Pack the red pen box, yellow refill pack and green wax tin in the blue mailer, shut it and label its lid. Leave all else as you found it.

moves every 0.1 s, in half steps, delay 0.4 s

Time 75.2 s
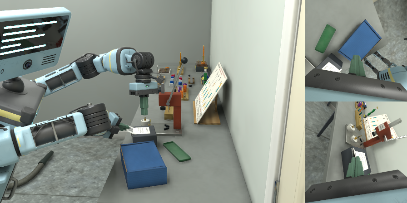C519 R469652590563541565550413507000e453598487 L492617545501598479426487434000e428576598

R510442503
R510430501e497452490
R510432481498498504500e503444472 Le500500500
R511450449493496511500
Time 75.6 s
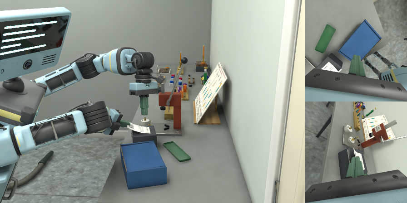C519 R470645591564541565549413506000e454594485 L492617545501598479426487434000e428576598

R516468420493494515500
R520488401494492517500e528468397
R523496393495492515500e524476385
R525498393499492510500e518488384
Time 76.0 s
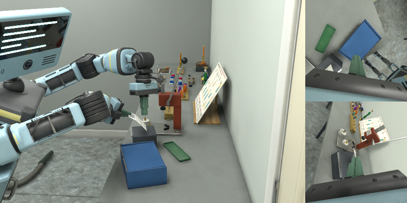C519 R473632586561544565552415508000e455583478 L492617545501598479426487434000e428576598

R525502391502494504500e512500382
R525504391504494498500e506508379 L500498500
R521508391504496496500e500518379
R519514393503498492500e492524386
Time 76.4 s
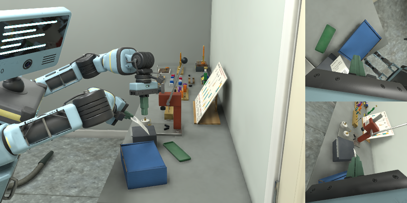C519 R477630564553552567560421514000e460578454 L492617545501598479426487434000e428576598

R515516408503498490500
R509516431503500490500
R506508457
hold
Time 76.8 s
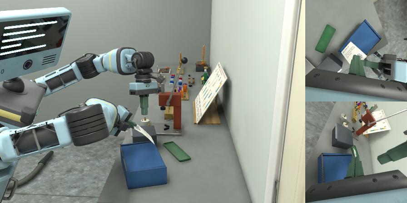C519 R481631540552548570557419513000e459581428 L492617545501598479426487434000e428576598

R502500498500500498500
R500500502
hold
R498508500 L500506496500504500500
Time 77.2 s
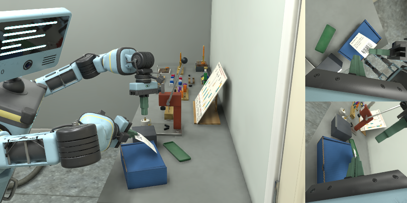C519 R482633530554545571554416512000e457586417 L492617545501598479426487434000e428576598

R494524501 L499518492504510500500
R490536499e508520503 L498532484508516497500
R486536497 L498546476512524497500
R484532498 L495554474512530497500
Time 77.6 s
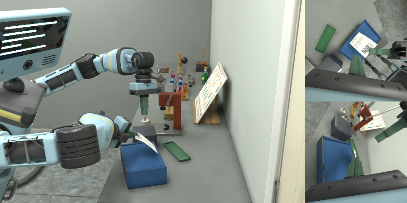C519 R482634530555544571553416512000e458587418 L492617545501598479425487435000e429576598

R483530496e504542496 L495558472514532497500e513510473
R488530497e503566488 L495560470514532497500e513512471
R492530497e499586486 L497558468514532499500
R494530497e494592482 L497560472512530499500
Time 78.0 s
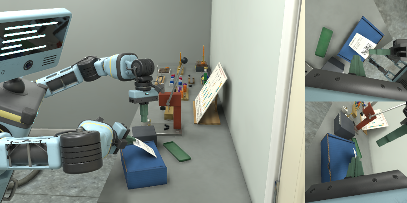C519 R479641530554544571553416512000e459592418 L491626540500599486415493448000e431580594

R496526496e488590483 L498562476510528499500
R496520496498500500518e489570487 L496562484508520499500
R500504498 L499554492
R500496500500500500500 L500546500
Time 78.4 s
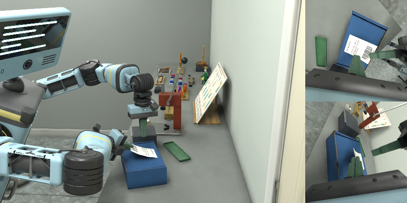C519 R477647530554544571553416512000e459608415 L490639534500600496405499469000e434583588

L500536502
L500526502500500500500
L500522500
L500518500
